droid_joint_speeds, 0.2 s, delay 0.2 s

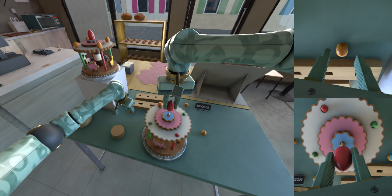R joints 119 28 -99 104 139 -104 104, 457 -91 244, 0 0 -100, -4 100 0, 29. L joints 65 20 -57 75 78 -95 41, 624 112 48, 30 -17 -94, 50 86 1, 42. Torso joints 294. Base. Head 0 41. Camera 168 0 537, 75 0 -66, 0 -100 0

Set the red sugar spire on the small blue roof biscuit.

[-0.16, 0.01, -0.04, 0.06, -0.23, 0.13, 0.00, 0.76, 0.00, 0.00, 0.00, 0.00, 0.00, 0.00, 0.00, 0.61, 0.000, 0.000, 0.000, 0.00, 0.00, 0.00]
